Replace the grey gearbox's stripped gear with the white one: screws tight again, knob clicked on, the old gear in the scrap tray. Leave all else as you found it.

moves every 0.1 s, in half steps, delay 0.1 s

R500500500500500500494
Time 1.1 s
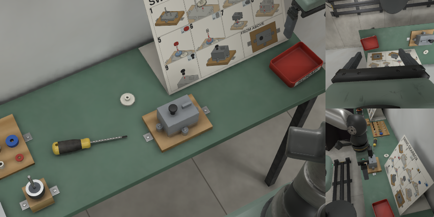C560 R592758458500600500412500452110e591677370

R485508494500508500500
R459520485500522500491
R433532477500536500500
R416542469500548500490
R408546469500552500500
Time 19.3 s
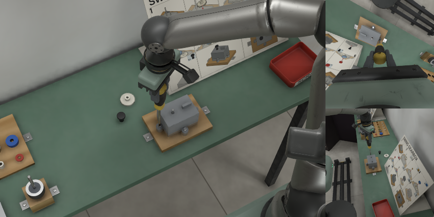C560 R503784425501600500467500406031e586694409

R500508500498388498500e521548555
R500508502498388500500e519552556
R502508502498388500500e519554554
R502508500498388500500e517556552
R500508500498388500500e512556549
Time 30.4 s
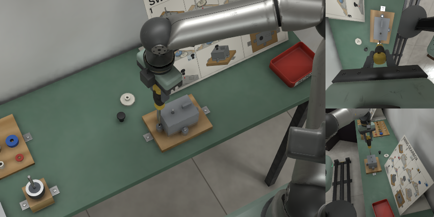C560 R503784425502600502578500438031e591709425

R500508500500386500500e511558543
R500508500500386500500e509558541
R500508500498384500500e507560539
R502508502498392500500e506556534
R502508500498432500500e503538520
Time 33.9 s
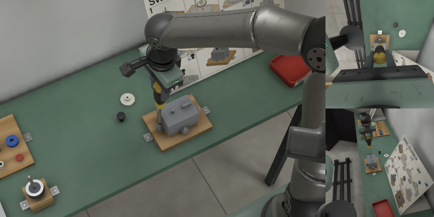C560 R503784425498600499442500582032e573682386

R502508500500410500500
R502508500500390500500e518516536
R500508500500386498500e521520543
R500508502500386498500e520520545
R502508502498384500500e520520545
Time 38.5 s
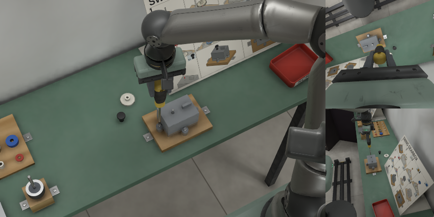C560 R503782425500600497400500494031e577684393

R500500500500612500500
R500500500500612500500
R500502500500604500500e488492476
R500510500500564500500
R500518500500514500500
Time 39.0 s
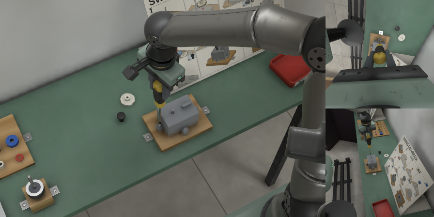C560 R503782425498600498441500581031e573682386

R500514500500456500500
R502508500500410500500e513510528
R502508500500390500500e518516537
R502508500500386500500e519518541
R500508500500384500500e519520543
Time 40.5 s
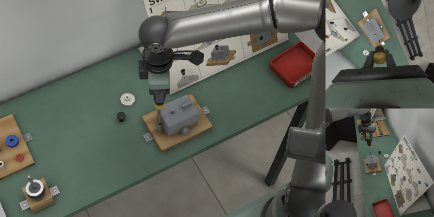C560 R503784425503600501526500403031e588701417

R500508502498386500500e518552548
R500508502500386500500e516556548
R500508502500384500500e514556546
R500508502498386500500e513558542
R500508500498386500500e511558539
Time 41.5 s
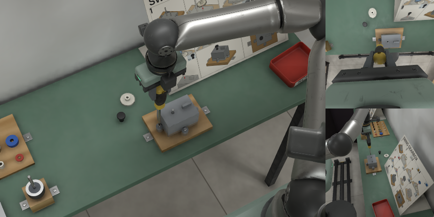C560 R503783425498600503583500555031e593725435

R500508500500498498500
hold
R502506500
R502496502
R500486500500508500500
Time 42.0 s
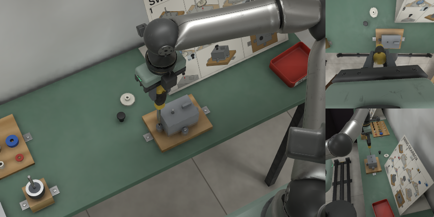C560 R503783425498600503583500556031e593725435

R500486500500550500500
R500492500500594500500e495454472
R502498500500612500500e494448466
R502500502500616500500
R500498500500618500500e487444458
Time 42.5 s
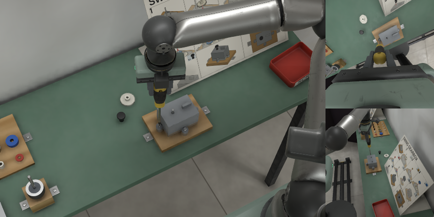C560 R503782425501600503599500489031e592712427

R500498500500618500500
R500500500500618500500e485450456
R500500500502616500500
R500500500500616500500e480454453
R500498498500616500500
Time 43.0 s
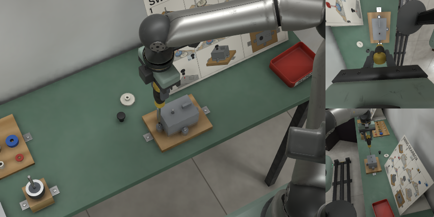C560 R503782425503600501533500406031e587699414

R500500500500618500500e480460453
R500500500500618500500
R500500500500616500500e478468451
R500500500502608500500
R500510500500568500500
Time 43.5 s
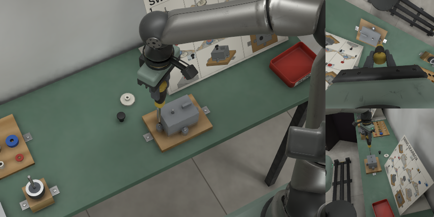C560 R503782425503600497430500429031e581689401

R500518500500516500500
R500516502500456500500e509518531
R502508500500410500500e520528545
R502508502498390500500e523534551
R502508502498388500500e523538551
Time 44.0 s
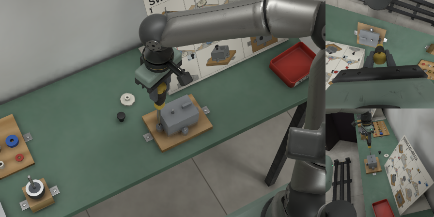C560 R503783425503600499449500414031e584693407

R502508500500386500500e521540551
R502508500500386500500e521544551
R500508502500386500500e520548549
R500508502498388498500e518550550
R500508502498388500500e518552548
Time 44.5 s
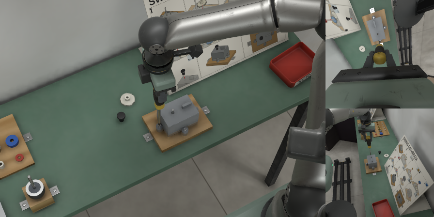C560 R503783425503600502550500414031e589704420

R502508502498394500500e517550544
R502508500500432500500e511534529
hold
hold
hold
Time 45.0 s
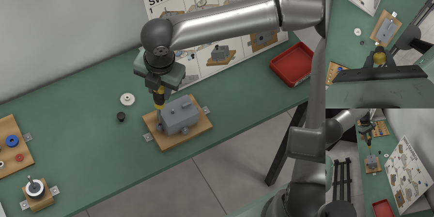C560 R503783425501600504590500457031e591710425

R500494502498498500490
R500484500500506500500
R501484496500546500500
R504492487500590500500
R507496481500608500500e490446449
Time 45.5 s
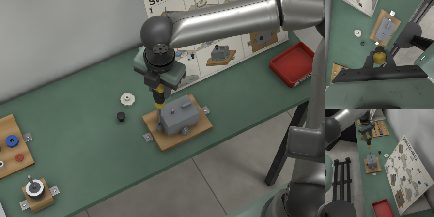C560 R503781424502600503578500437031e590704420

R508496474500612500500e489448445
R510498472500612500500e488446437
R511498470500610500500e487446431
R512498474500612500500e488450427
R515498479500612500500e488454425
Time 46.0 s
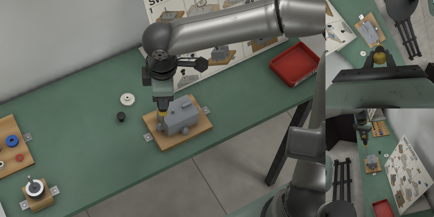C560 R506781417503600500482500402031e587690402

R516498487500612500500e488460425
R519498495500612500500e486464427
R523498504500610500500e487470431
R528498512500612500500e487474433
R532500519500612500500e486480439
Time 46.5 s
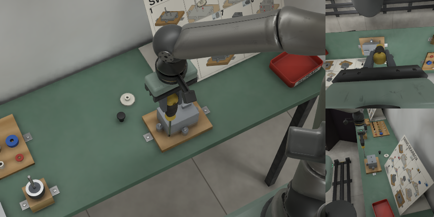C560 R511780415501600497405500469031e584680382

R532500523500610500500e488486449
R531500525500610500500e489490457
R528500524502612500500e488492463
R523498518502610500500e489492471
R516498512500602500500e490494479
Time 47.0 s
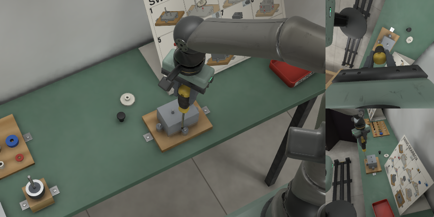C560 R519780421498600498427500568031e581677371

R507500507500564500500e494498489
R500500502500522500500
hold
R500500500500500500500
hold
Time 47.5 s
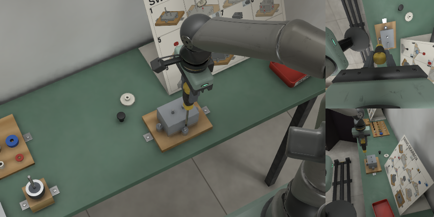C560 R520780423497600499459500591031e580677370

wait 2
R500508498500508500500
R497516496500516500500
R496520499500512500500
R498520500500496500500
R500514500498452500500
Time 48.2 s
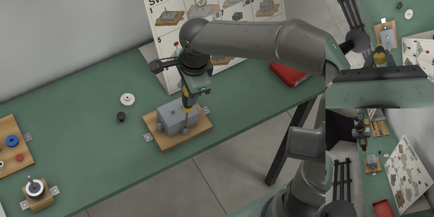C560 R520784422497600499465500594031e580677373

R502508498498406500500
R502508498498386500500e522510535
R502506498498390500500e525512540
R502506500498430500500
hold
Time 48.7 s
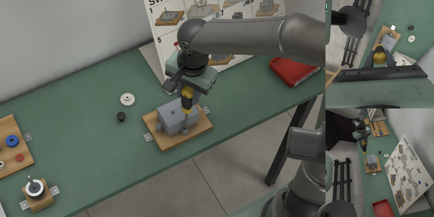C560 R520784422499600497407500537031e584679379

hold
R502506500500498500500
hold
hold
R500508498500452498504
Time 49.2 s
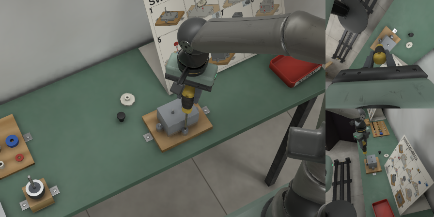C560 R520784422498600497405499532031e584679379

R500508498500402498500e526516546
R502508500498384500500e538524557
R504508501498384500500e540528560
R502508500498384500500e539532564
R502508500498384498500e537536567
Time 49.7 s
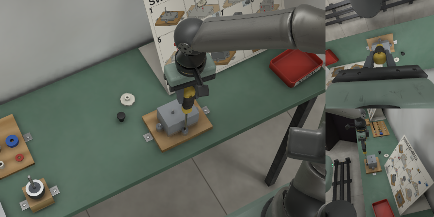C560 R520784422502600498416500445031e593685392

R502508500498384498500e537542567
R502508502498384500500e537546567
R502508502498382500500e535550567
R502508500498382500500e531554566
R502508500498384500500e529558562
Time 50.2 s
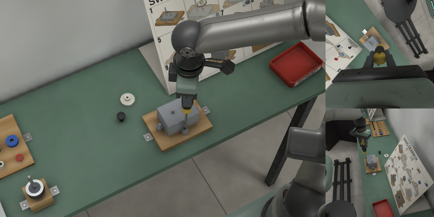C560 R520784422504600501511500401031e603696409

R502508500498384500500e526560561
R500508500498384500500e524564559
R500508500498384498500e519566556
R500508500498382498500e519570554
R502508500498384500500e518570550
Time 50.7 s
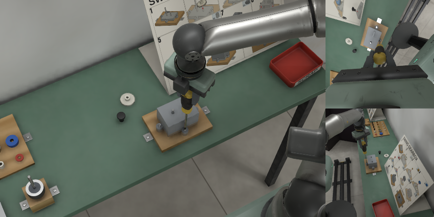C560 R520784422502600504593499464031e608713423

R502508500498384500500e514570546
R500508500498392500500e509568541
R500508500498432498500
R502508500498476500500
hold
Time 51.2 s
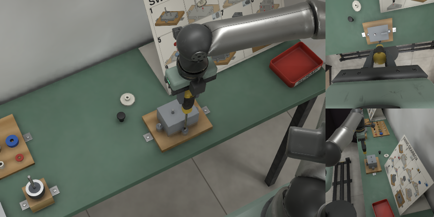C560 R520784422499600504589499546031e611725431

hold
R500496500
R500486500500506498500
R502486500500546500500
R500492500500590500500
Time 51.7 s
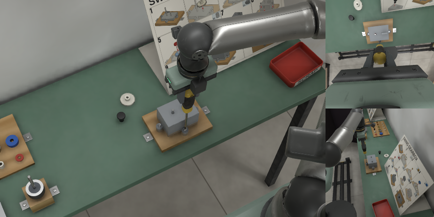C560 R520782422499600504591499541031e611721429

R500498500500608500500e489438459
R500498500502612500500
R502498500500612500500e484440454
R500500500500612500500
R500500500500612500500
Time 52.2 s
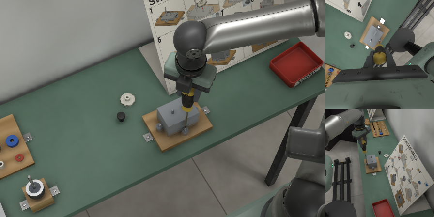C560 R520782422503600503582499442031e607704416

R500498498502612500500e477446447
R500500500502612500500
R500500500500612500500
R500498500500612500500
R500500500500612500500e468460444
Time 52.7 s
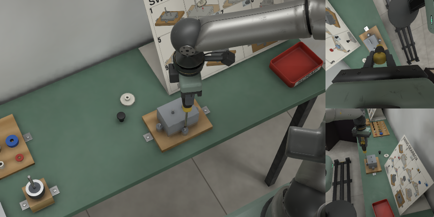C560 R520782422505600499488500401031e598690400

R500500500500610500500
R500500500500610500500
R500500498500612500500e464470443
R500500500500612500500
R500500500502612500500e467480449
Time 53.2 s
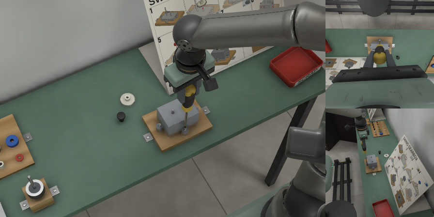C560 R520782422501600496407500463031e589681385

R498498498502610500500
R500498500500610500500
R500500502500610500500
R500500502500612500500e483492470
R500502500502604500500
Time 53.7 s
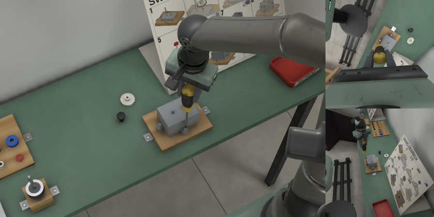C560 R520782422498600497423500563031e582678374

R500510500500564500500
R500518500500514500500
R502514500500456500500
R502508498500410500500e520508533
R500508500500390498500e526512544
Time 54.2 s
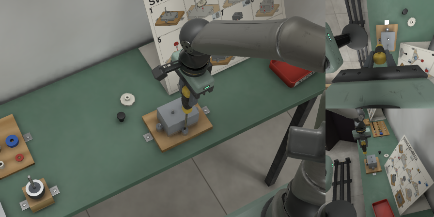C560 R520784422497600498433499575031e582678376

R502506502498384500500e528516548
R502508500498384500500
R502508500500386500500e533520553
R502508500500386500500e536526559
R502508500498386500500e537530563
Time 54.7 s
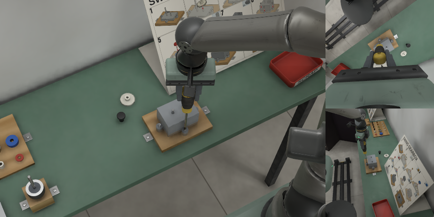C560 R520784422501600497403500477031e590683388

R502508500498386498500e537536565
R502508500498386498500e537540567
R504508501498386498500e537544565
R504508501498384500500e535548565
R502506502498386498500e531550564
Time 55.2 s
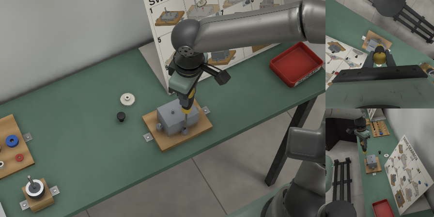C560 R520784422504600499473500404031e600693404

R500506500498386498500
R500506500500386498500
R502508500498386500500e526560559
R502508502498386500500e526568561
R502506502498386500500e521568555
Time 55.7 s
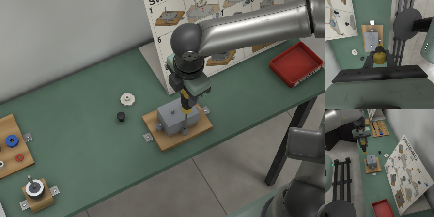C560 R520784422503600504571500430031e607707419

R500506500498384500500
R500506500498386498500
R500506500498386498500e511572545
R502506500498392500500
R502506500498432500500
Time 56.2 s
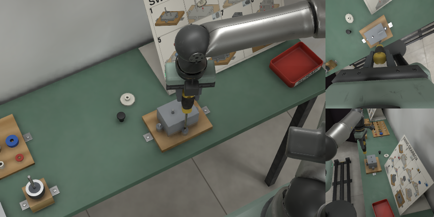C560 R520784422499600505596499529031e610724430

hold
hold
hold
R502496500
R502486500498506500500
R500484500500546500500
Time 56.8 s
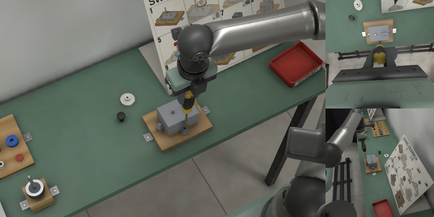C560 R520783422498600504589500546031e611725431

R500492502500590500500e491446469
R500498500500608500500e490440463
R500500502500612500500
R500498500500612500500
R502498500500612500500e482442452
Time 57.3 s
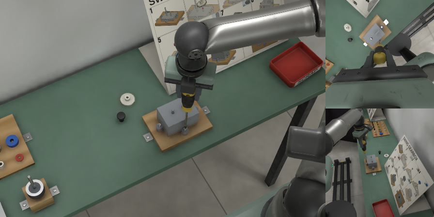C560 R520782422502600504592500461031e608708420

R502500500500612500500
R500500500500612500500
R500498500502612500500e473448446
R500498500502612500500
R500500500500612500500
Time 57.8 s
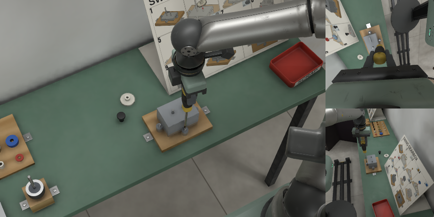C560 R520782422505600501510500400031e601693405

R500500500500610500500e468460444
R500500500500612500500
R500500498500612500500
R498498498500610500500e466470445
R498500500500610500500
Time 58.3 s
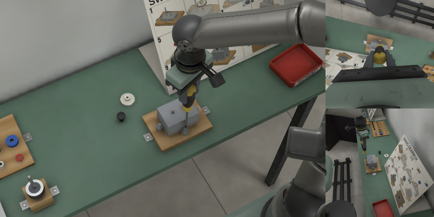C560 R520782422503600496417500444031e592683389

R500500502500612500500
R500500500502612500500e469480448
R500500500502612500500
R500500500500612500500
R500498500500612500500
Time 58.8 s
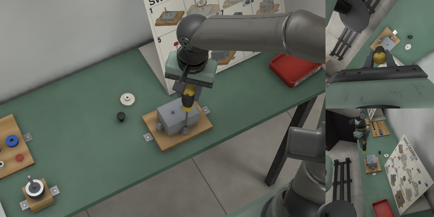C560 R520782422498600496411500546031e583678376

R500500500500602500500e488494474
R500510500500562500500
R500520500500514500500
R500516500500456500500
R502506498500410500500e517508532
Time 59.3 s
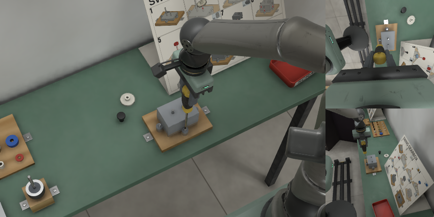C560 R520784422496600498447500585032e582678375

R502506500500390500500
R502506500498386500500e528514548
R502506500500386500500
R502506500498386500500e536524557
R502506500498386500500
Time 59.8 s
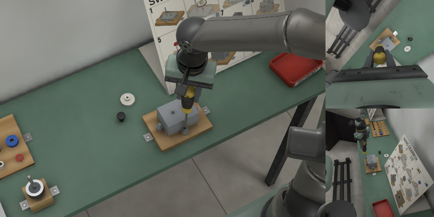C560 R520784422500600496400500499031e589682386

R502506502498386500500e537532565
R502506500498386500500
R502506500498386498500e535542567
R502506500498386498500
R502506502498384500500
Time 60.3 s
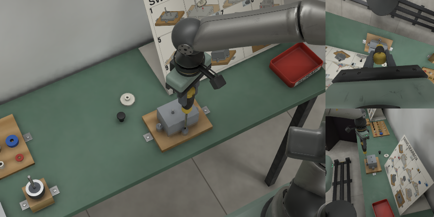C560 R520784422504600499453501412031e598691402

R502506502498386500500e533552565
R502506502498386500500
R500506502498386500500
R500506500498386500500e524560557
R500506500500384500500
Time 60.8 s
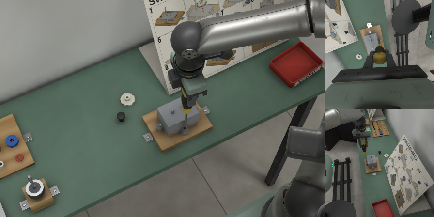C560 R520784422504600503555500417031e606704417

R500506500498386500500e521568553
R500506500498386500500
R500506502498386498500
R502506500498386500500e513570542
R502506500498394500500
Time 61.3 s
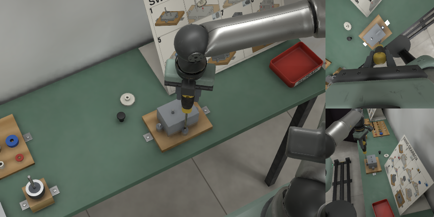C560 R520784422500600505600499508031e610721429

R502506500498432500500
hold
hold
hold
R500496500500498498500
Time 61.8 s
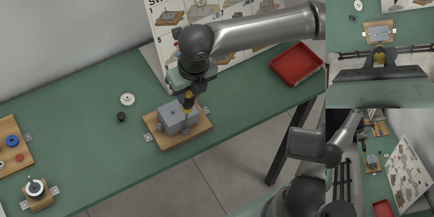C560 R520784422498600505589500546031e611726432

R500486500500506498500
R500486500500546500500e497472484
R500492500500590500500e495450470
R500496500500608500500e491438461
R500498500500612500500
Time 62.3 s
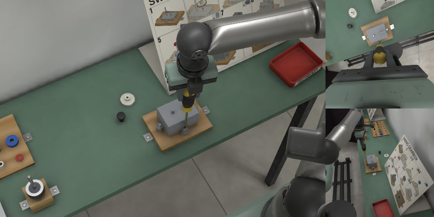C560 R520782422500600505600499503031e609716426

R502500500500612500500e487438456
R502500500500612500500
R500500500500612500500
R500498500502612500500e477446449
R500498500502612500500
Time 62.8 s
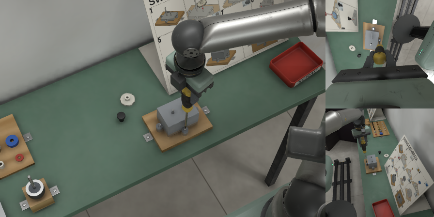C560 R520782422505600502550499414031e604700412

R500500500500612500500
R500500500500612500500e472454444
R500498500500610500500
R500498500500610500500
R500500500500612500500e468464442
